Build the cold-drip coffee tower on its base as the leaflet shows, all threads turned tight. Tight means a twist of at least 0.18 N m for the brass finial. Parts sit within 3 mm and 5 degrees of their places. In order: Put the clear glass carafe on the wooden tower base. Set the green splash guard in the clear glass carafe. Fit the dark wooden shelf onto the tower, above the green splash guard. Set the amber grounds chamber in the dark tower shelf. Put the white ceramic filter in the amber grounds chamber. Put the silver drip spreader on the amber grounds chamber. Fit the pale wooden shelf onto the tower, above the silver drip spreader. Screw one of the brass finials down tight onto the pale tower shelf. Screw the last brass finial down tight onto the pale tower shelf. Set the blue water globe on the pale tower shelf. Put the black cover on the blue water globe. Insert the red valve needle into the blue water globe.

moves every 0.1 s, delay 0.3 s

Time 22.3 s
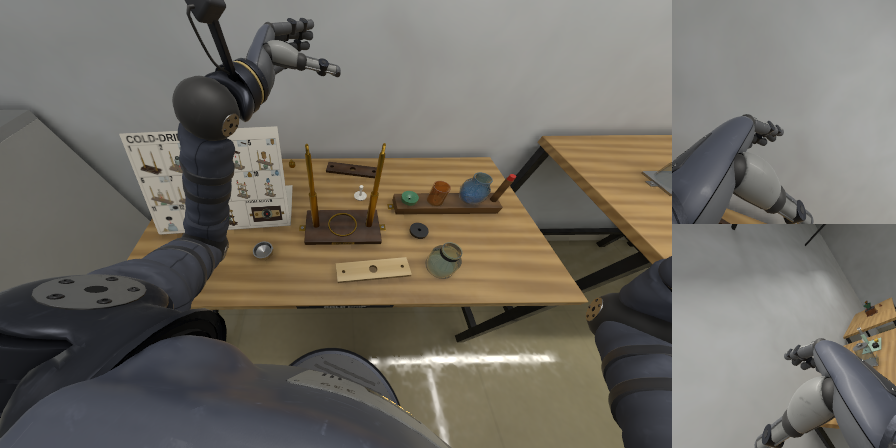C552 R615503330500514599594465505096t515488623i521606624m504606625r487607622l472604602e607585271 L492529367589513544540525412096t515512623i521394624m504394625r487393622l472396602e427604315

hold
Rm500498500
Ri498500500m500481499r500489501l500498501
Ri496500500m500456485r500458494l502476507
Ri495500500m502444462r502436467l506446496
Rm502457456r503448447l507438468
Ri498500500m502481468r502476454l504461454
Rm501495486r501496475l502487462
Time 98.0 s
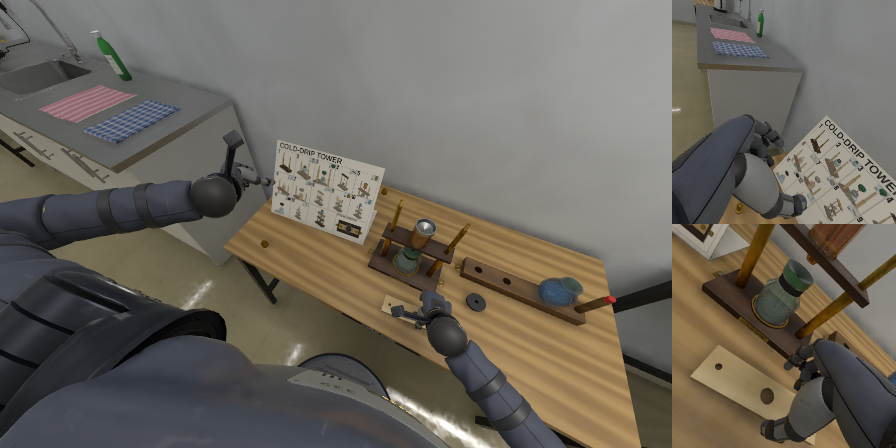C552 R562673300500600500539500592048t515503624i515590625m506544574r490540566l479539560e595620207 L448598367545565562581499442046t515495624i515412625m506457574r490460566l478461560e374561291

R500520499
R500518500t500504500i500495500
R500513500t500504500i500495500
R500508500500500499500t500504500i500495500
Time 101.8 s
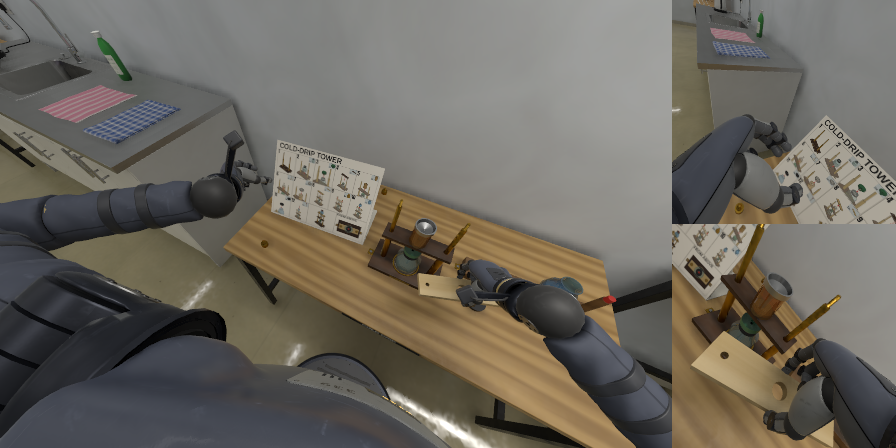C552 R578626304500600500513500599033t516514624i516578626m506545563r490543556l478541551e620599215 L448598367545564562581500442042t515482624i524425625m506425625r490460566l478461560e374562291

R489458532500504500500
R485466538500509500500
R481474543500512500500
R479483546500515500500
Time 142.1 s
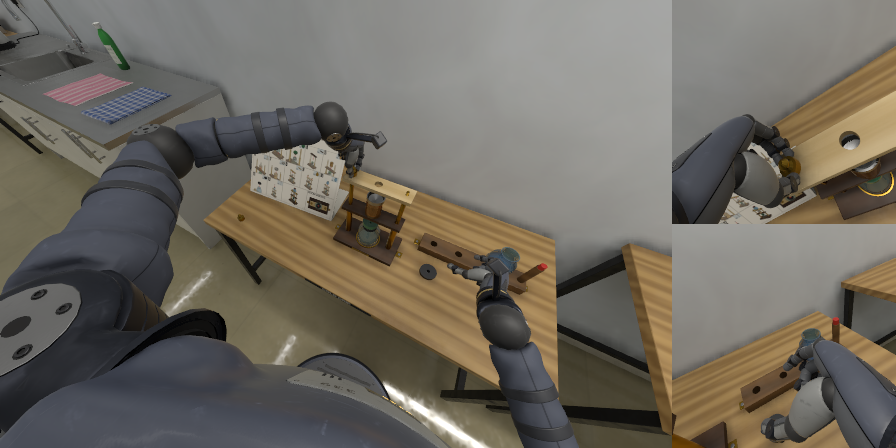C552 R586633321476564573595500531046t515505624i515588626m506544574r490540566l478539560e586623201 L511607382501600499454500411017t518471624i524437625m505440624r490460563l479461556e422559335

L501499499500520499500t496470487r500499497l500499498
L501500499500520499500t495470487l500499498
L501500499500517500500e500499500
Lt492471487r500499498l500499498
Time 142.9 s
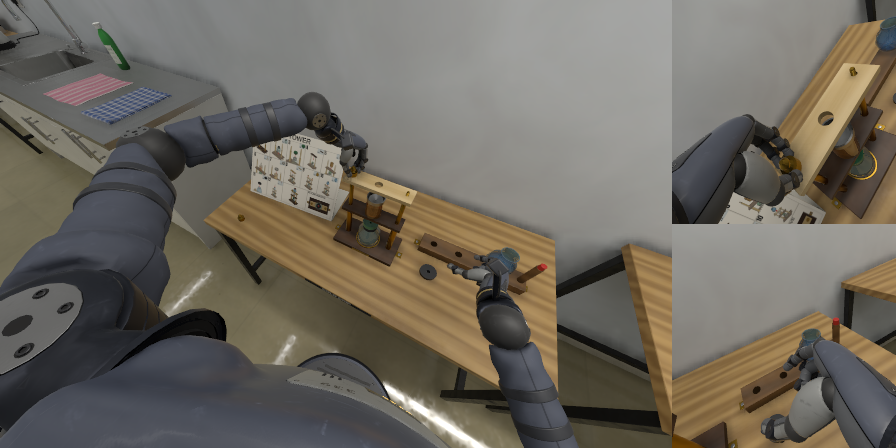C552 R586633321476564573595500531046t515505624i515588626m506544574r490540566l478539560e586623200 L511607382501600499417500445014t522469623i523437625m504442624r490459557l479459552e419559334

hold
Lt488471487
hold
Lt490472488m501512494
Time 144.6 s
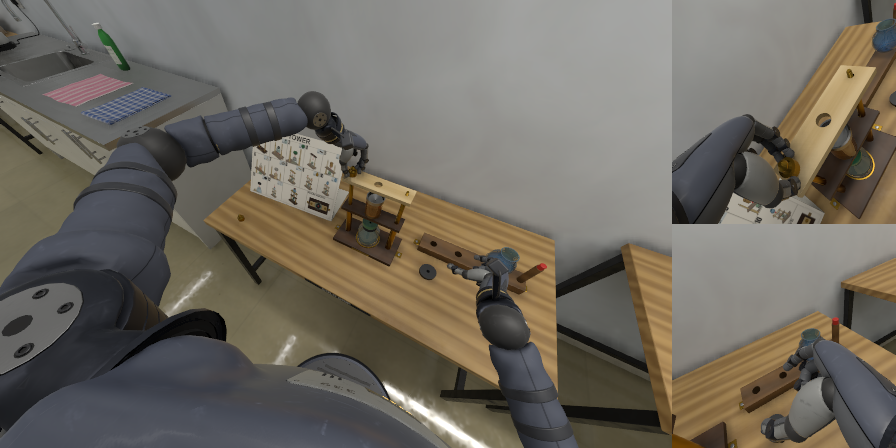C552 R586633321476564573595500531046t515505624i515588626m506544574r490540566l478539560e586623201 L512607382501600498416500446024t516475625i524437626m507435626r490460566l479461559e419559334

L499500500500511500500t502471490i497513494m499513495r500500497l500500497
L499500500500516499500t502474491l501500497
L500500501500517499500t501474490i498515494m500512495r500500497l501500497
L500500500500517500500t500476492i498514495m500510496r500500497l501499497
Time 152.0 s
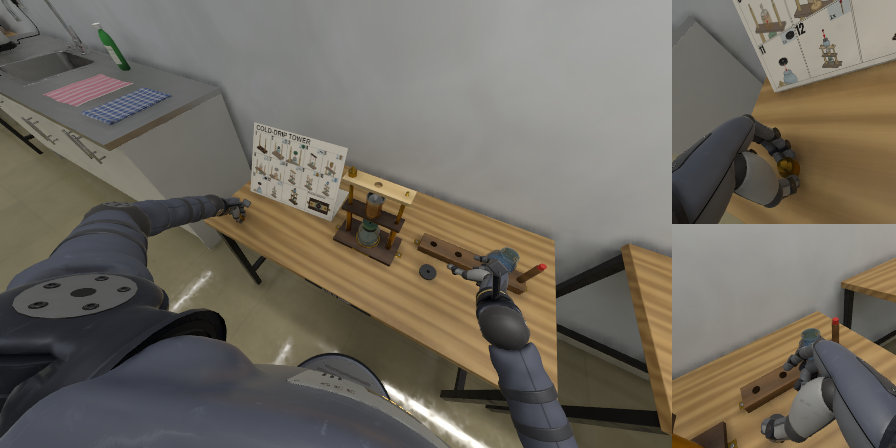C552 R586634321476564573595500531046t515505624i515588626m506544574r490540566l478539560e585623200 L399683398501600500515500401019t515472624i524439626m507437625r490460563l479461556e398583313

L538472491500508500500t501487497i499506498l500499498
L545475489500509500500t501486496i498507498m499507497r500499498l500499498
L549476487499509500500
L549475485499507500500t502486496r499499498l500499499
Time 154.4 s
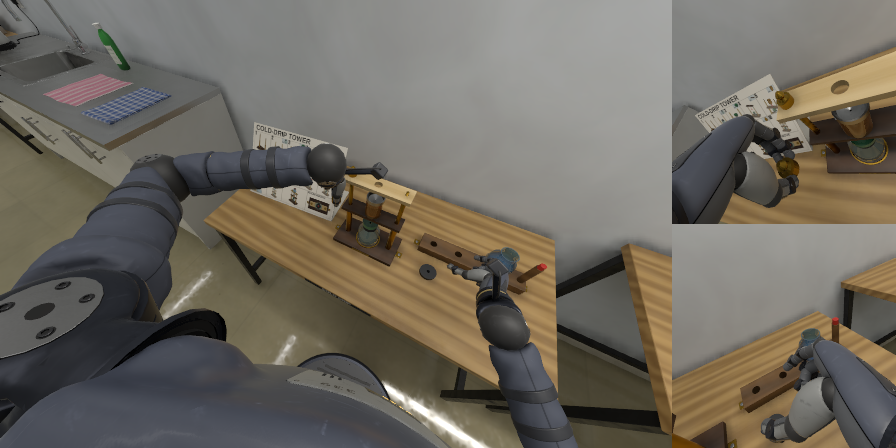C552 R586634321476564573595500531046t515505624i515588626m506544574r490540566l478539560e585623200 L502611360500600500496500400018t514472624i524439625m506438625r490457556l478458551e420570332

L554487505500502499500
L554492509500502499500
L548496509501502500500
L538501508501502500500
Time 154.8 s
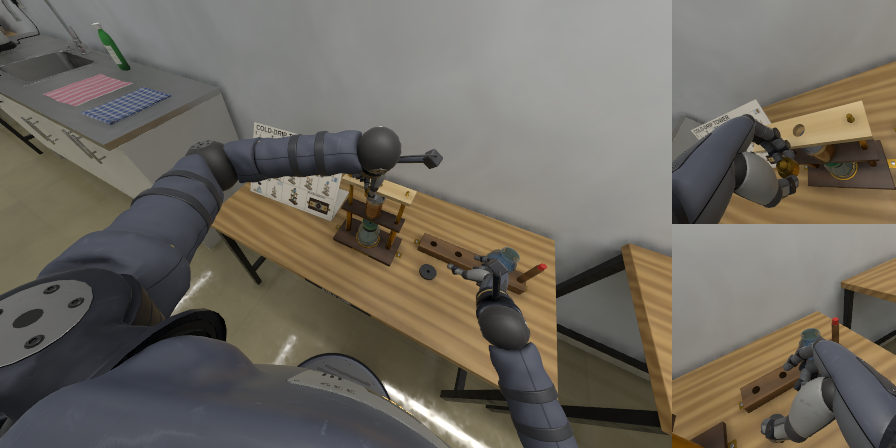C552 R586634321476564573595500531046t515505624i515588626m506544574r490540566l478539560e585623200 L525602357500600500494500400018t514472624i524439625m506438625r490457556l478458551e443568338

L525505506501502499500
L512507503
L503505501
L500502501
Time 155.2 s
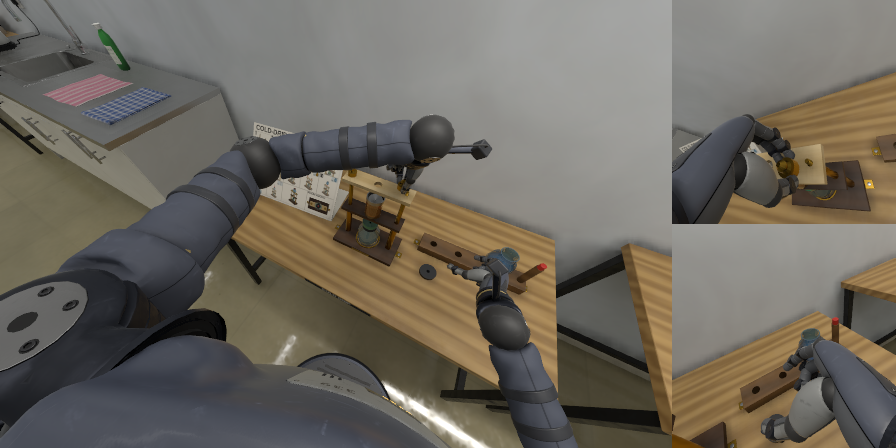C552 R586634321476564573595500531046t515505624i515588626m506544574r490540566l478539560e585623200 L545600361500600500492500400018t514472624i524439625m506438625r490457556l478458551e463566337

hold
hold
hold
L500502499500500501500
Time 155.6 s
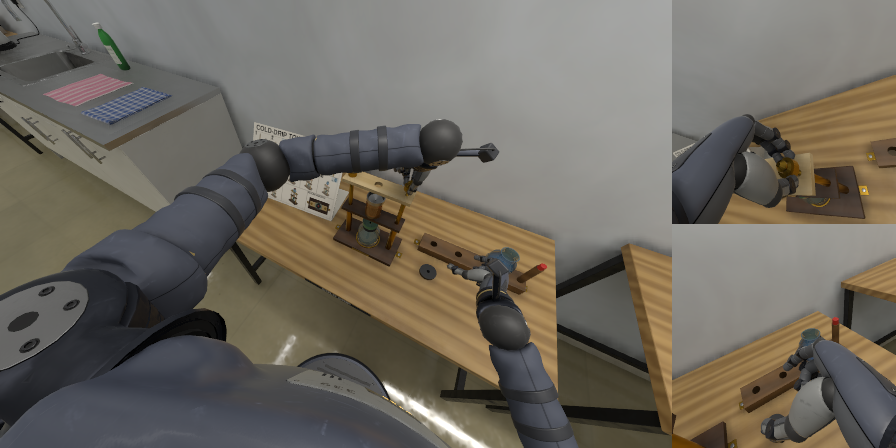C552 R586633321476564573595500531046t515505624i515588626m506544574r490540566l478539560e586623200 L549602362501600500490500400018t514472624i524439625m506438625r490457556l478458551e466567337

L500505499500500502500
L501506499e502498500
L501506499
L500505500
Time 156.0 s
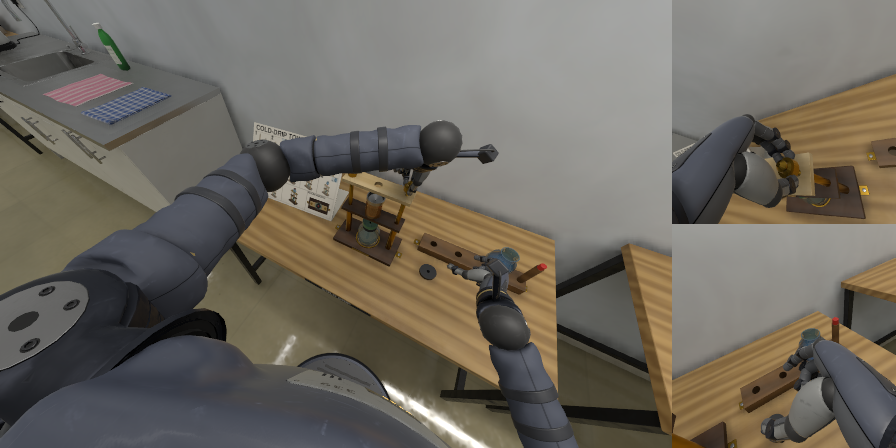C552 R586634321476564573595500531046t515505624i515588626m506544574r490540566l478539560e586623200 L549603362500600500490500400018t514472624i524439625m506438625r490457556l478458551e466567337

L499505500
hold
hold
L500501500500523501500
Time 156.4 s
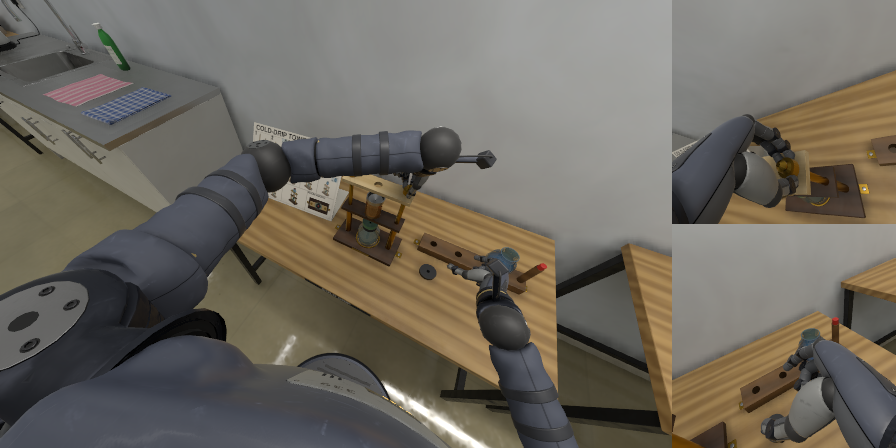C552 R586634321476564573595500531046t515505624i515588626m506544574r490540566l478539560e585623200 L549606362499600500490500400018t514472624i524439625m506438625r490457556l478458551e466567336

L500501500499546501500
L499501500499555500500e459499505
L499501500499554499500
L499501501499550500500e476492503
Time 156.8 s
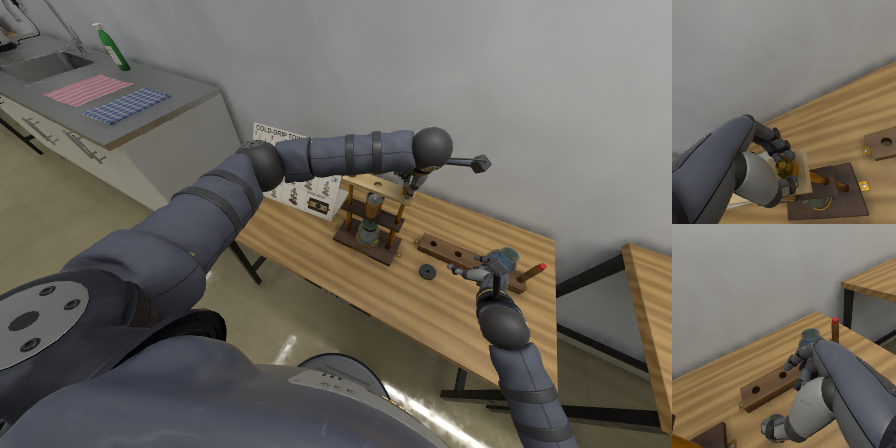C552 R586634321476564573595500531046t515505624i515588626m506544574r490540566l478539560e585623201 L549606362498600501468500405018t514472624i524440625m505438625r490457556l478458551e463567337

L500501501499546500500
L500501501500537499500t501491498i499504499m500504499
L499502501500521499500t500498500i500501500m500501500
L496502500t500501500i500499500m500498500
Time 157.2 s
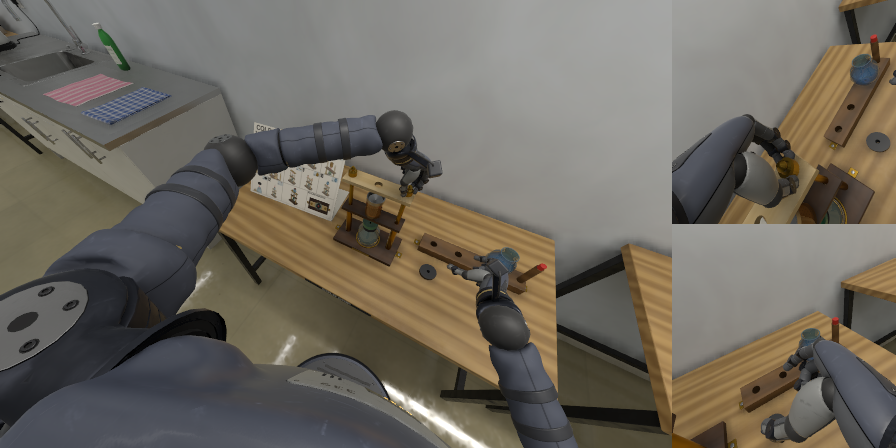C552 R586633321476564573595500531046t515505624i515588626m506544574r490540566l478539560e586623201 L549606361498600501412498453018t515472624i524439625m506438625r490457556l478458551e450565339

L490502498499499500500t499502500i500498500m500497500
L488502492499496500500t499504500i500497500m500496500
L491502478500496501500i499499499m500498499e488497500
L502503473500496501500
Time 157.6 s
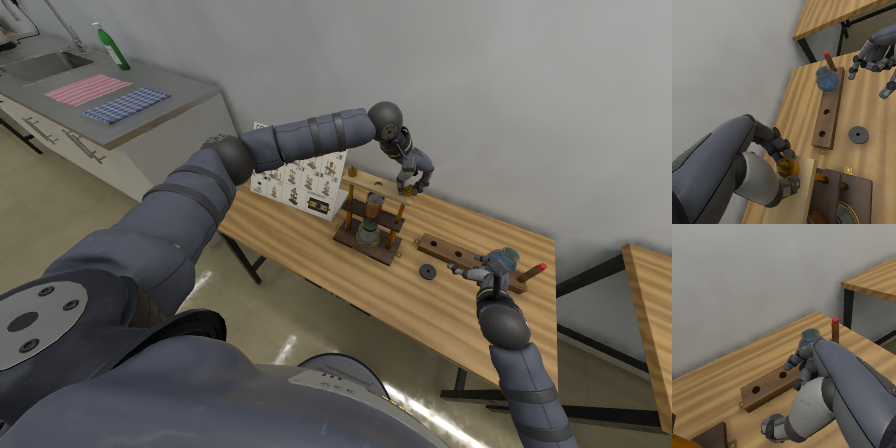C552 R586633321476564573595500531046t515505624i515588626m506544574r490540566l478539560e585623201 L548606361499600501402499478022t516473624i524437626m505436625r490457556l478458551e448565339

L522502489499496501500m500509497
L530501510499496500500m500508498
L514500524500497500500i500497500m500501500r500501504l500501501
L495501529500496500500t500499500m501498501l501502505
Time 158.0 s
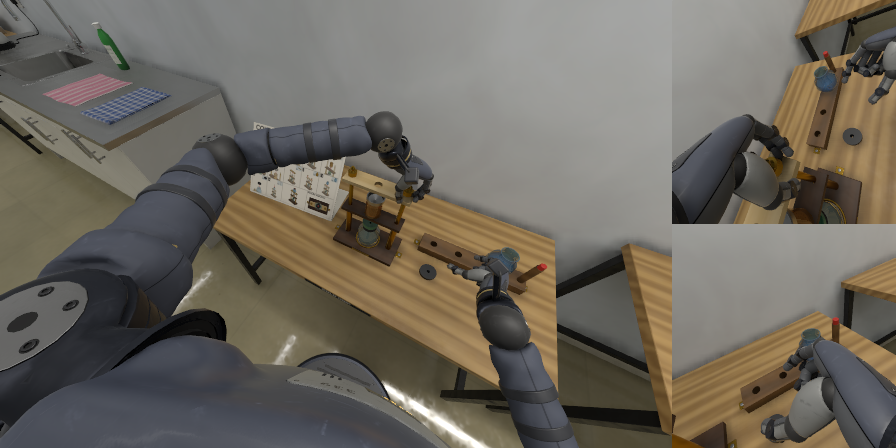C552 R586633321476564573595500531046t515505624i515588626m506544574r490540566l478539560e586623200 L548607354499600501404499472029t515477624i523434625m505430625r490457556l478458551e445565339

L488499532500496500500r500501503l500502504
L482500530501496500500r500500502
L468500518502496500500t486495499r500500502l500500502
L468501498500497500500t488489498
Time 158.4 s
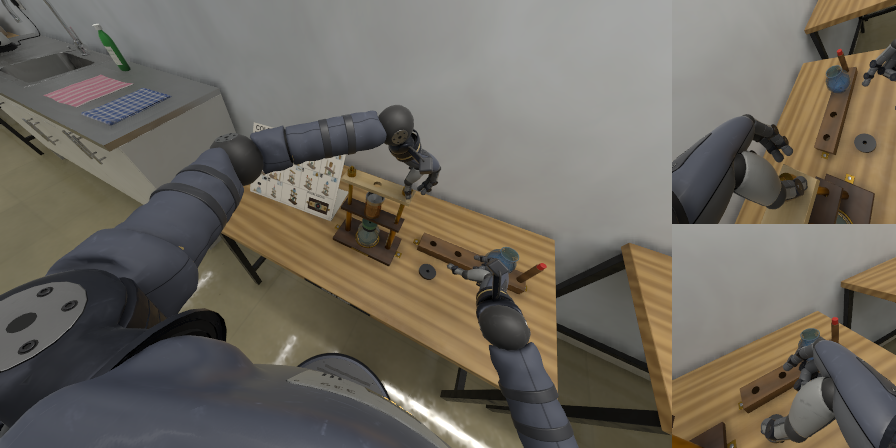C552 R586633321476564573595500531046t515505624i515588626m506544574r490540566l478539560e585623201 L553607363499600499406499467031t527478625i523432625m506432625r490458559l478460553e452565339

L489501479500497500500t497497499r500500502
L509498467500496500500t499500500r500500502l500500502e502499500
L516499460500497500500e508498501
L521500463499499500500r500500502
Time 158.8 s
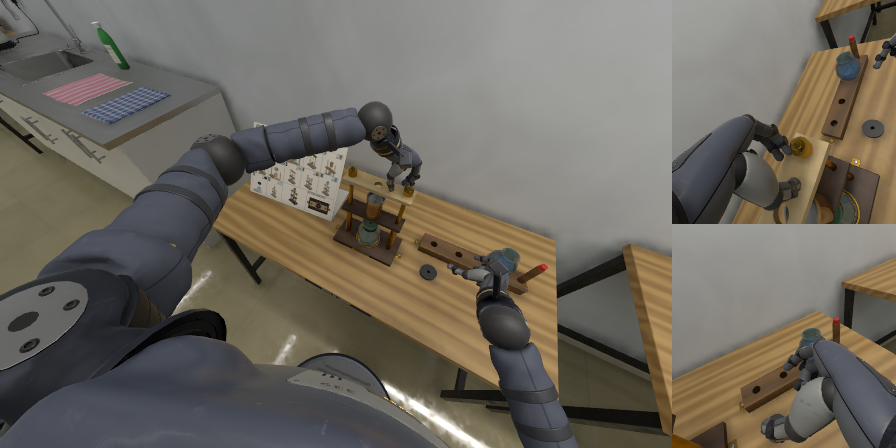C552 R586634320476565573595500531046t515505624i515588626m506544574r490540566l478539560e586623199 L542607365499600500408499462029t514475624i523431625m506431625r490458562l478460556e444565338

L528501487499498501500i501509499l501500501
L527500513500497500500i501502500m500506498r500501501
L508501526500497500500i501500500m500501499r500501501l501500501
L490501529500496500500i500499500
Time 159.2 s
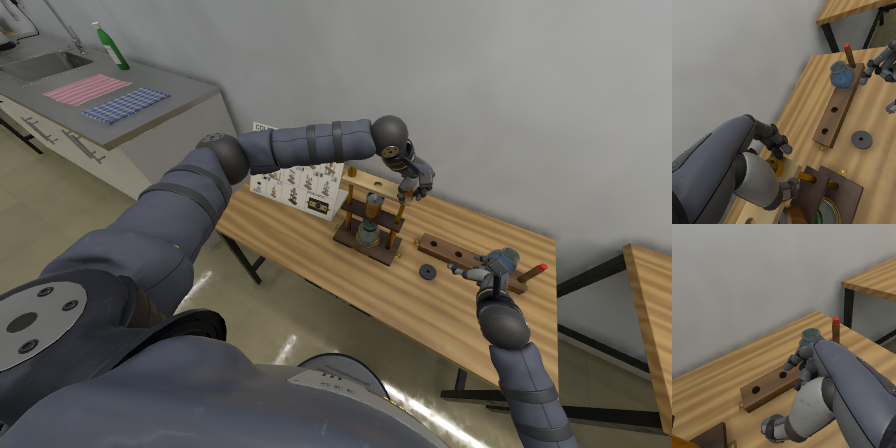C552 R586633321476564573595500531046t515505624i515588626m506544574r490540566l478539560e585623201 L549606354499600501410499457031t514475624i523431625m506429626r490458564l478460558e446565339

L485500530500496500500r500501501l500501501
L479500527501496500500t491499500
L466500513501496500500t487494500
R499501504 L467501493500497499500t488489499m500500501e465500499
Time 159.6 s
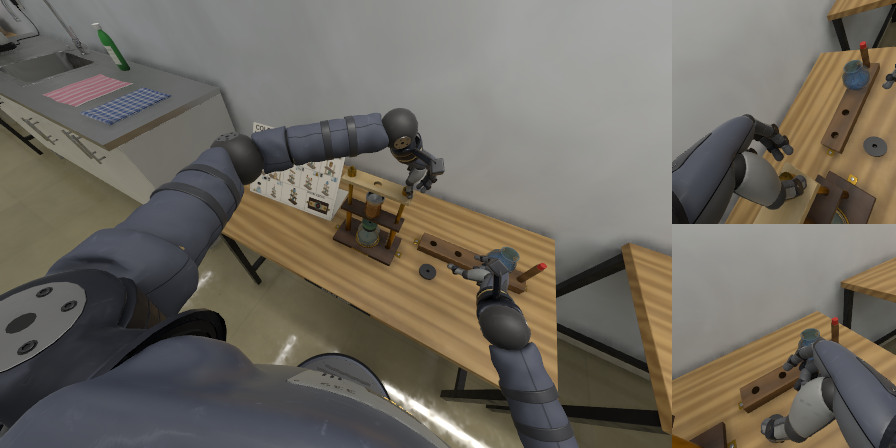C552 R586633321476564573595500531046t515505624i515588626m506544574r490540566l478539560e585623201 L552606363498600500412499452032t526478624i524431625m506431625r490459565l479460559e452565339

L492501477500497500500t497497499e489498500
R500499498 L515498469500497500500t499499500
L524499463499497500500t502501500i501500500
L527500465499498500500i501507499
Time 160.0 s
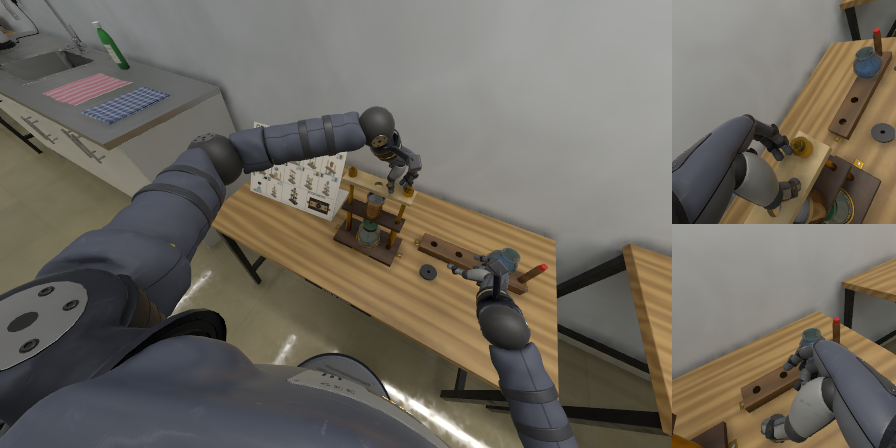C552 R586633320476565573595500531046t515505624i515588626m506544574r490540566l478539560e586623199 L542607364499600500415499447029t514475624i524431625m506431625r490460566l478461559e443565338

R501499497 L531501490499498501500i500509499m501507498
L524500518500497500500i500502500m501506498
L503500527500497500500i501500500m500501499
L485501527500497500500
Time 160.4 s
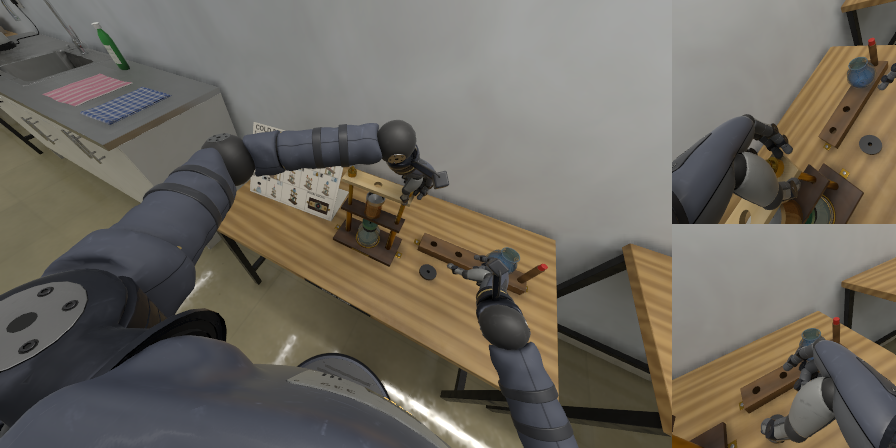C552 R586633321476564573595500531046t515505624i515588626m506544574r490540566l478539560e585623201 L550607354499600500418499442031t515476624i523430625m506429626r490460566l478461559e448565339

L481500527500496499500i500499500
L476500523501496500500t491499500
R498500502 L465500507501496500500t489494500e469496501
L470501488500496500500t489489498e470497500
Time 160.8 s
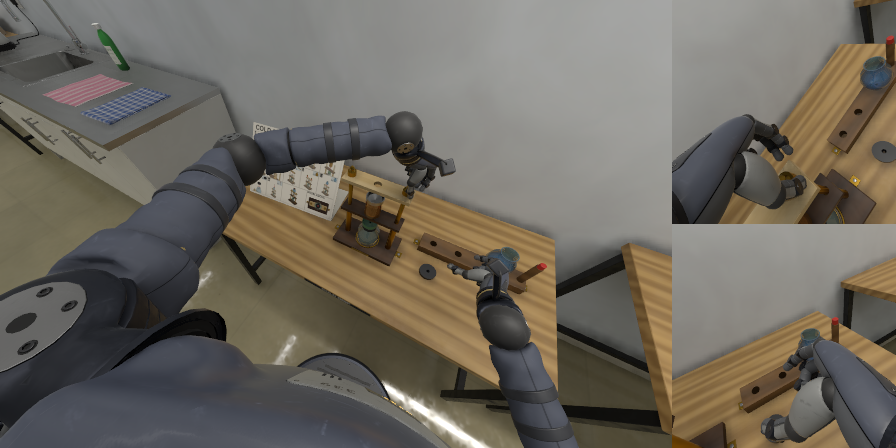C552 R586633321476564573595500531046t515505624i515588626m506544574r490540566l478539560e585623201 L552606364499600499421499439032t526479625i524431625m506431625r490460566l478461559e453565339

L496500477500496500500t497497499
R501499497 L520499472500497500500t499499500
R503500497 L529499467500498500500
L530500471499498500500i501507499
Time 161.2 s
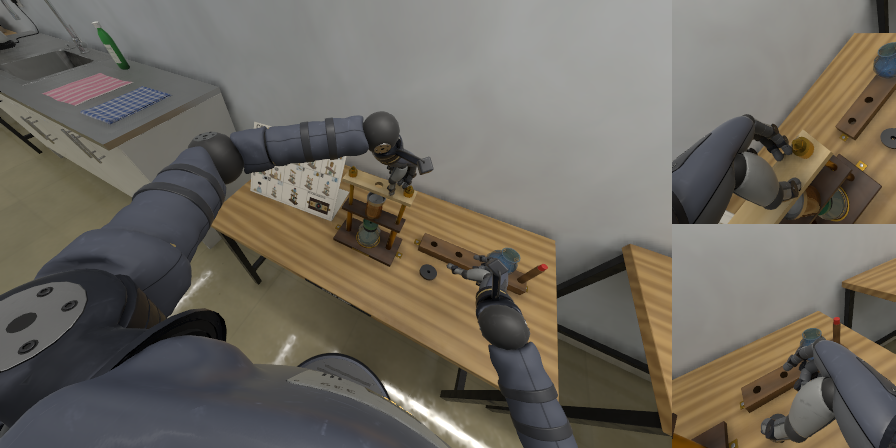C552 R586633321476565573595500531046t515505624i515588626m506544574r490540566l478539560e586623200 L541607363499600500425499434029t514475624i524431625m506431625r490460566l478461559e444564338

L531501496499498500500t501501500i500507499
L521500521500497500500i500502500m501505499
L499500527500497500500i501500500m500501500
L484500520500497500500i500499500
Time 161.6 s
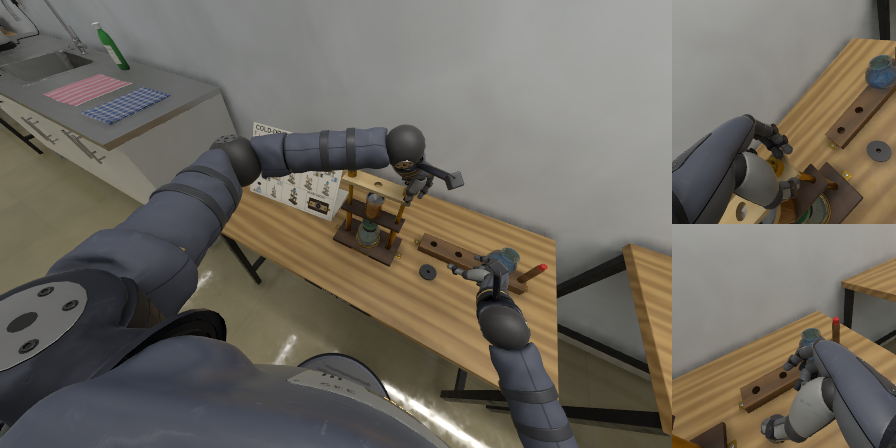C552 R586634321476564573595500531046t515505624i515588626m506544574r490540566l478539560e585623200 L552607355499600500429499430031t515475624i523430625m506429625r490460566l478461559e451565338

L486500509
R499499500 Lt492499500
L495500505t490498500
Lt488497499
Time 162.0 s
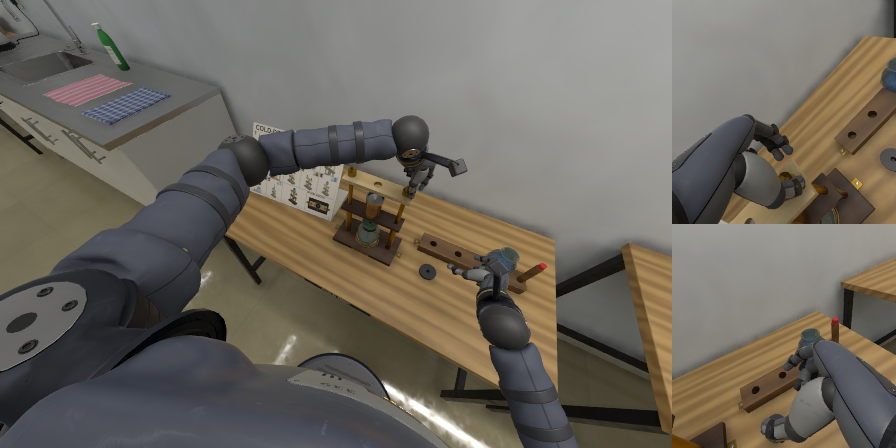C552 R586634321476564573595500531046t515505624i515588626m506544574r490540566l478539560e585623200 L552607363499600499432499427031t523477624i524431625m506431625r490460566l478461559e456565338

L496501507500499500500t488496499
L489501517500498500500t487494498e492497501
L481500521501497500500t488491498e485494502
L473499503501497500500t491487497e475498501
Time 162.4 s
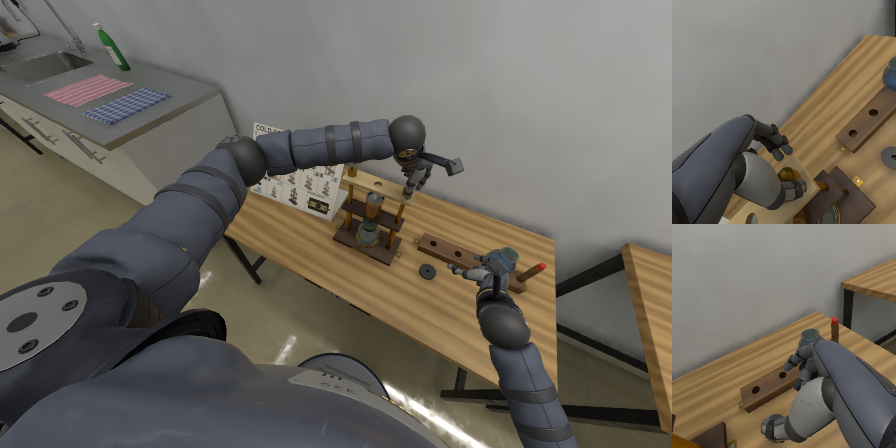C552 R586633321476564573595500531046t515505624i515588626m506544574r490540566l478539560e585623201 L551607364499600499432499427035t521481625i523431625m506431625r490460566l478461559e454565339

L474500479500497500500t501496499e473504499
L496499473500496500500t506501501e496501500
L520499476500496500500e521500500
L531500475499497500500t505502501
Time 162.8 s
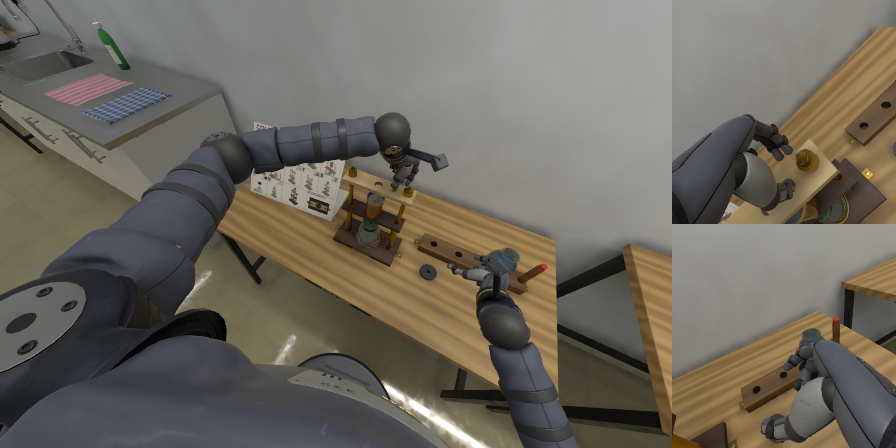C552 R586634321476564573595500531046t515505624i515588626m506544574r490540566l478539560e585623200 L543607365499600500435499424027t508473623i523431625m506431625r490460566l478461559e448564338

L535500472499499500500
R502500497 L532501495499498501500t501501500i501509499
L522500521500497500500i500502500m501508498
L499499528500497499500m500502500
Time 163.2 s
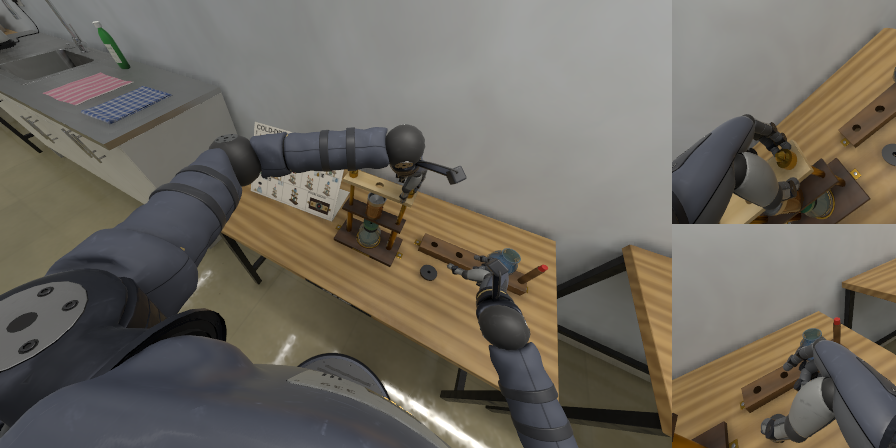C552 R586634320476565573595500531046t515505624i515588626m506544574r490540566l478539560e586623199 L549607356499600500441499420034t514475624i523427626m505424627r490460566l478461559e452565337

L479501522500497500500m500500501
L472501520500496500500m500499500
R498499500 L470500518501495500500m500499500e476497503
R498500501 L467500501501496500500t487495500
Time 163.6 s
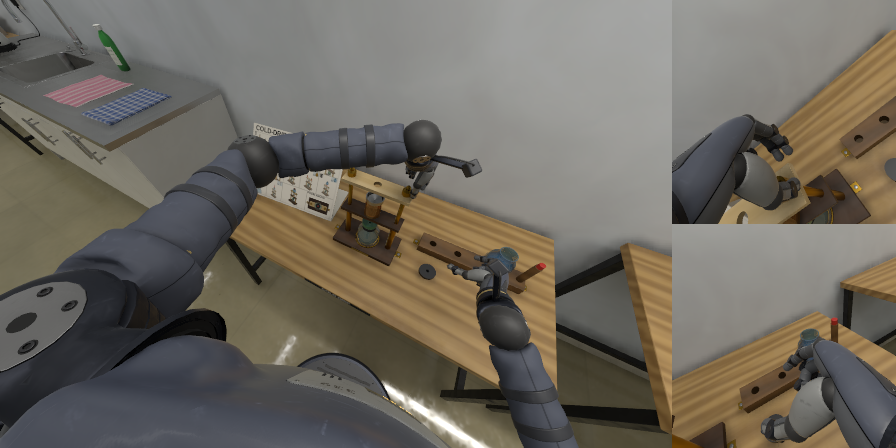C552 R586634321476564573595500531046t515505624i515588626m506544574r490540566l478539560e585623200 L553607364499600499444499417030t522476624i523431625m506431625r490460566l478461559e458565338

L473500481500497500500t490490499
L499501475500497500500t498497500
L526499479500496500500
R503500498 L536499479500496501500t502501500
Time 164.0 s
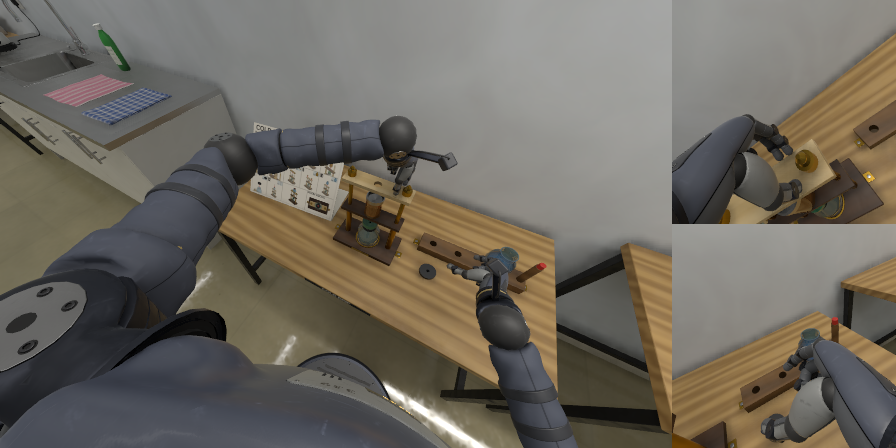C552 R586633321476564573595500531046t515505624i515588626m506544574r490540566l478539560e585623200 L542606365499600500449499414031t515477625i523431625m506431625r490460566l478461559e450565339

L538500478499498500500e536497497
R502500498 L530501501499499500500i501507499
L517500525500498500500i500501500m501507499
L494500528500496500500m500502500
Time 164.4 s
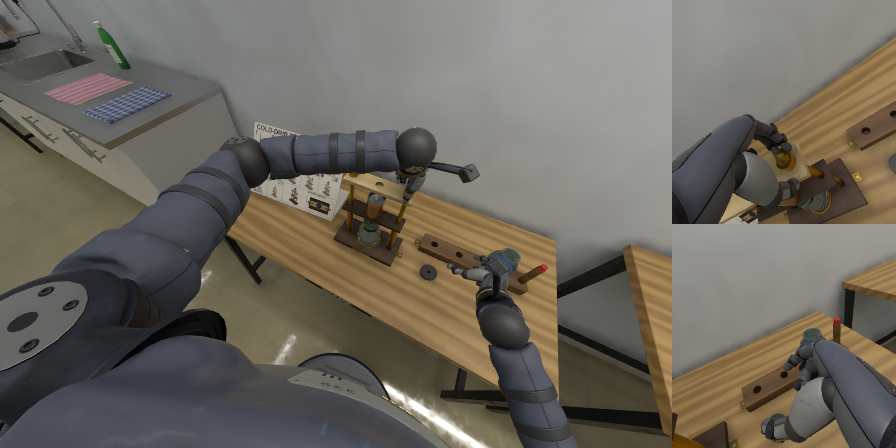C552 R586633321476564573595500531046t515505624i515588626m506544574r490540566l478539560e585623200 L550606356499600500455499411035t514475624i523428626m505423627r490460566l478461559e456566337

L476500518500496500500
L470500515500496499500
L469500513501496500500t493499500
R498499501 L468500495501496501500t488494499e474500502
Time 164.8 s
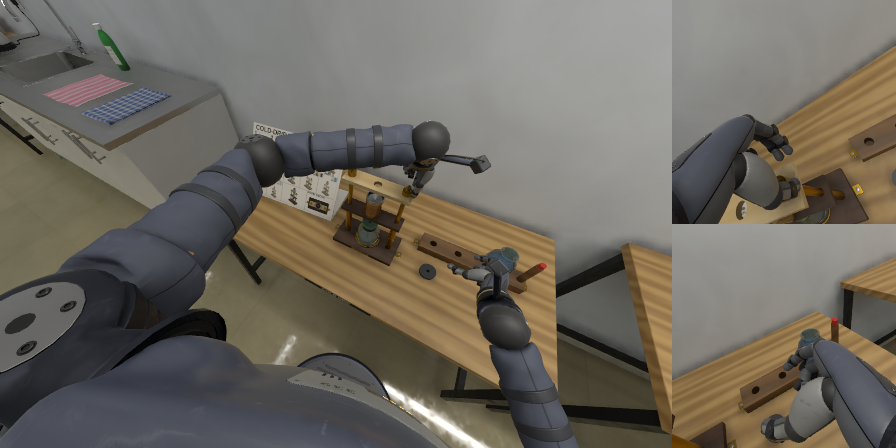C552 R586633321476564573595500531046t515505624i515588626m506544574r490540566l478539560e585623200 L553607364499600499458499409030t518476624i523431625m506431625r490460566l478461559e463565337

L477500476500496500500t491490499e482499501
L504501476500496500500t498497500
R502500498 L528500484500497501500t501499500
L538499485500497501500t502501500
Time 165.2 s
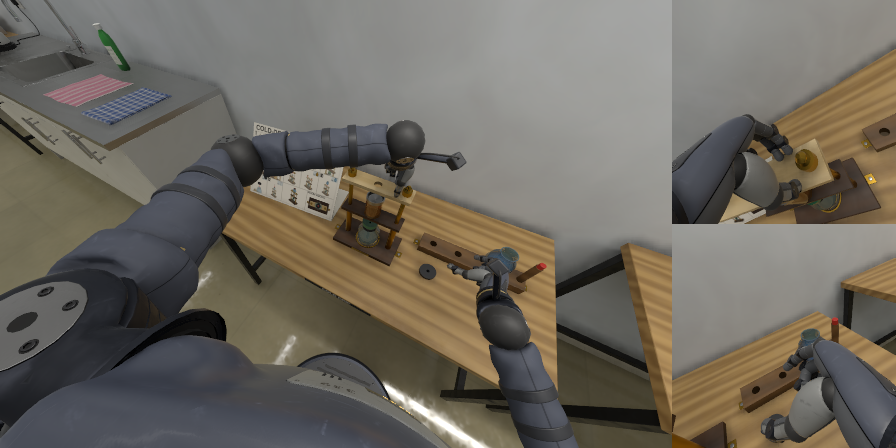C552 R586633321476564573595500531046t515505624i515588626m506544574r490540566l478539560e586623200 L542607363499600499464499407031t515477624i523431625m506431625r490460566l478461559e453566339

L539500484499498500500
R501500498 L529501505499498500500i501507499
L512500528500497500500i500502500m501507498
L489499527500497499500i501500500m500502499e492496503
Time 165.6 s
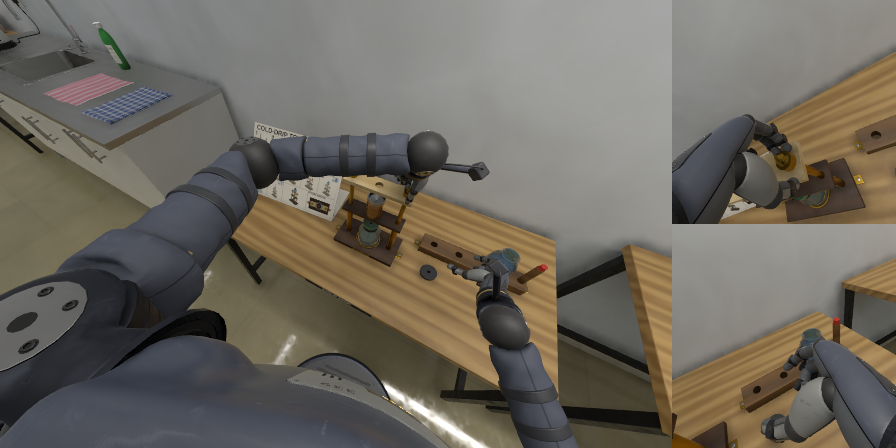C552 R586634320476564573595500531046t515505624i515588626m506544574r490540566l478539560e585623200 L551607357499600500470499405034t514475624i523428626m505424627r490460566l478461559e461566337

R498500502 L473500514500497499500i500499500m500500499e476497506
L468500510500496499500m500499500
L468500508501496501500
R498500501 L470500491501495501500t491494499
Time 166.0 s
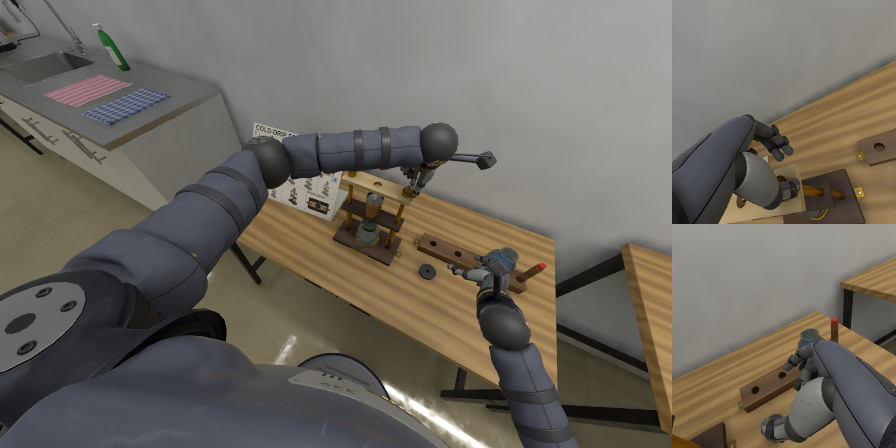C552 R586634321476564573595500531046t515505624i515588626m506544574r490540566l478539560e585623200 L553607365499600499473499404029t518476624i524431625m506432625r490460566l478461559e466565337

L482500473500496500500t493490498
L508501476500497500500t498497500
R503500498 L530500488500497501500t499500500
L540500490499497500500e540496494
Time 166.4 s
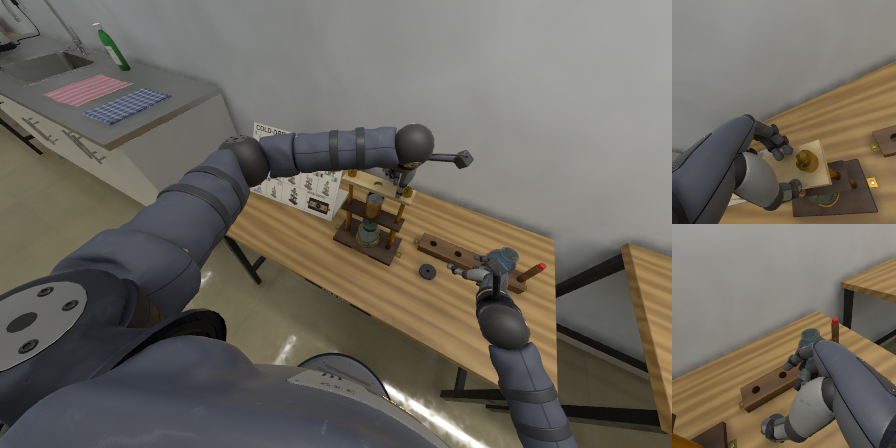C552 R586633321476564573595500531046t515505624i515588626m506544574r490540566l478539560e586623200 L542606362500600500480499402031t516477624i524431625m506431625r490460566l478461559e456566338

L541500490499498500500t501501500
L531500508500499499500i500507499m501501500
R502500498 L513501528500498500500i500502500m501508499
L488500525500497499500m500502500
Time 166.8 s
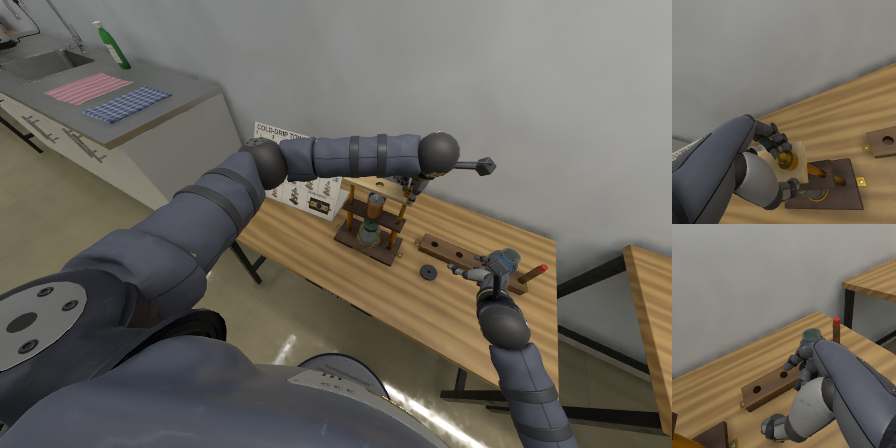C552 R586633321476564573595500531046t515505624i515588626m506544574r490540566l478539560e586623200 L551606358499600499486499401034t514476624i524428626m504426626r490460566l478461559e466566337

R497499502 L473499507500497499500i500499500
L478499493
L489500488e491500502
R500500499 L496501491500499501500t492498500e496498501
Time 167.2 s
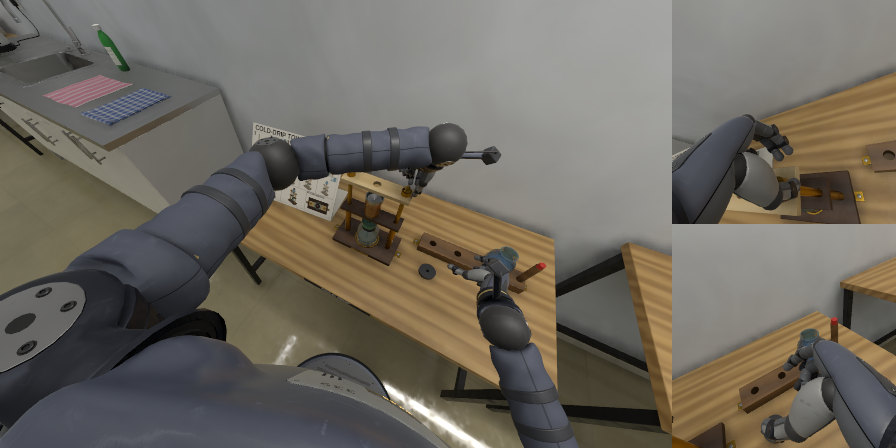C552 R586634321476564573595500531046t515505624i515588626m506544574r490540566l478539560e585623200 L552607365499600499490499401030t516476624i524431625m506431625r490460566l478461559e470565336

L499500497
Lt500499500
R500500500 L501500500
Lt501494500i500505500m500505500
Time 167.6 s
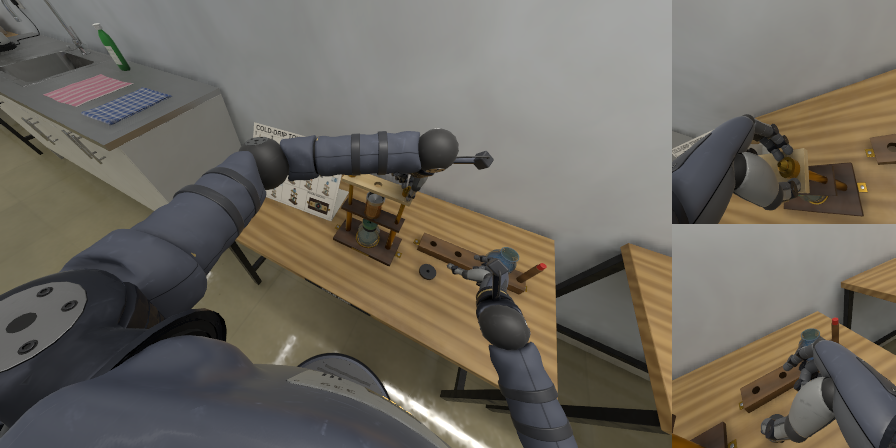C552 R586633321476564573595500531046t515505624i515588626m506544574r490540566l478539560e585623201 L549607362499600499491499400030t515476624i524431625m506431625r490460566l478461559e465566337

L500500499501500500500t500495500
L500500499502500500500t500495500i500505500m500505500
Lt500501500i500505500m500505500
Li500505500m500500499
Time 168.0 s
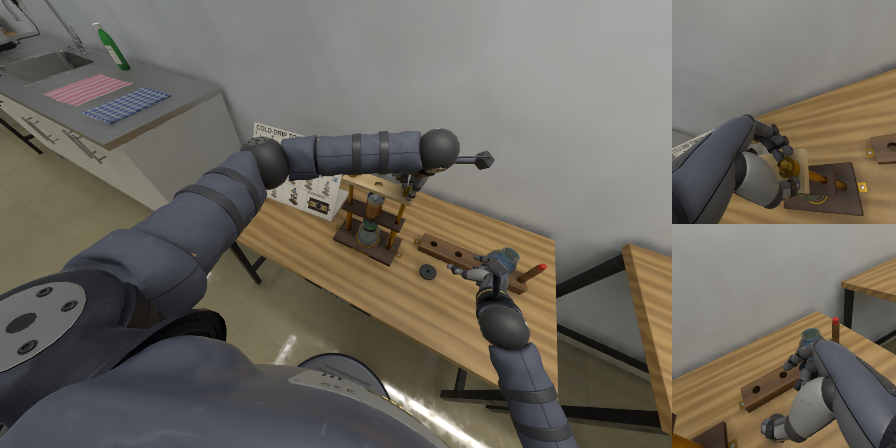C552 R586634321476564573595500531046t515505624i515588626m506544574r490540566l478539560e585623201 L549607361499600499491499400023t515472625i524434625m506434625r490460566l478461559e466565337

Li500505500m500500499
L500500499500502500500t501490498i499503499m500505498
L500500499500509500500t502478493i498508496m500511496r500499498l501499498
L499500499500517500500i498509496r500500497
